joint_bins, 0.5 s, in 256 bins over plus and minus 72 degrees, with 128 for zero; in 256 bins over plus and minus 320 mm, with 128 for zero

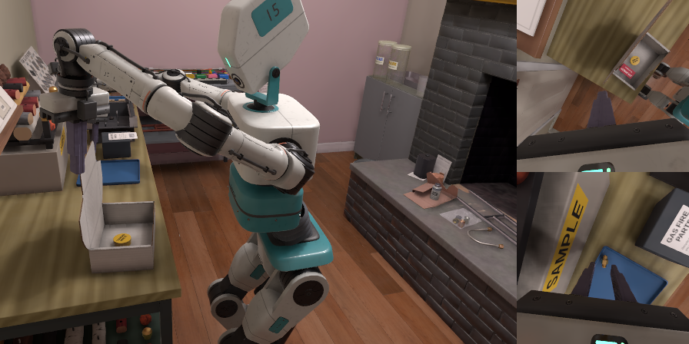R joints 102 45 -114 43 -72 79 -115, 610 -486 902, 13 0 -99, -93 -36 -12, 38. L joints 126 29 -98 65 112 -107 -10, 531 215 1150, 9 -1 -100, -73 -68 -6, 0. Torso joints 305. Base. Camera 378 1107 1559, -25 -87 -43, -97 24 7

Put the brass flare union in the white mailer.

127 128 128 128 128 127 128 67 128 128 128 128 128 128 128 0 128 128 128 128
